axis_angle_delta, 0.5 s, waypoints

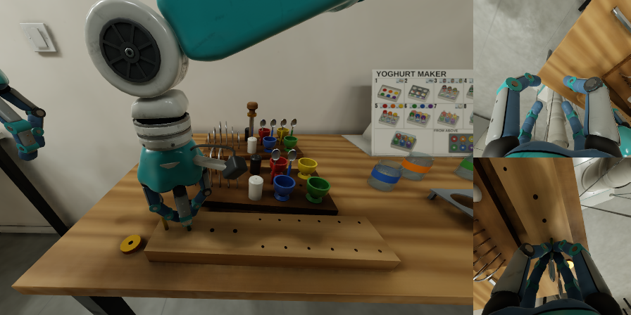R 348 83 77, 0 0 -100, -41 91 0, 6, tips 0 -10 123, 11 0 124, 0 10 124, -11 0 123. L 364 314 180, 1 -1 -100, 99 -15 1, 49, tips 0 31 123, 31 0 123, 0 -31 123, -32 0 123. Base. Head 0 30. Camera 167 0 283, 86 0 -50, 0 -100 0

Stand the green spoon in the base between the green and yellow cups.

right position: 0.0 0.0 0.0; gripper: 0.0; thumb: 0.0 0.9 -0.4; index: -1.3 0.0 -0.6; middle: 0.0 -1.2 -0.7; ring: 1.2 0.0 -0.6
left position: 0.0 0.0 0.0; gripper: 5.0; thumb: 0.0 -0.1 -0.1; index: 0.0 0.0 0.0; middle: 0.0 0.0 0.0; ring: 0.0 0.0 0.0
base: 0.0 0.0 0.0
